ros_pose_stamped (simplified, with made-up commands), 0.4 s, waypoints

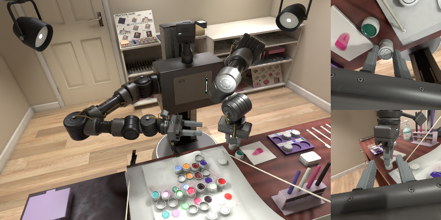R 458 -104 96, 45 89 0, 89 -45 -2, 42. L 515 20 36, -18 17 -97, -73 -69 2, 30. Base. Camera 1029 -355 623, -81 17 -57, 26 96 -8
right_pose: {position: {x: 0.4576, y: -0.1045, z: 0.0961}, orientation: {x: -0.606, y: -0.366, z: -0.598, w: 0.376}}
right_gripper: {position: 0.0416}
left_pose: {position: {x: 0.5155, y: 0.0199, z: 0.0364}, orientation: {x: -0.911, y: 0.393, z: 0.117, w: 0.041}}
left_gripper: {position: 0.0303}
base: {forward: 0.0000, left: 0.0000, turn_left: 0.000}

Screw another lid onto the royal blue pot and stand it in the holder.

right_pose: {position: {x: 0.4577, y: -0.1044, z: 0.0962}, orientation: {x: -0.606, y: -0.366, z: -0.598, w: 0.376}}
left_pose: {position: {x: 0.5137, y: 0.0214, z: 0.0331}, orientation: {x: -0.912, y: 0.393, z: 0.115, w: 0.040}}
left_gripper: {position: 0.0012}
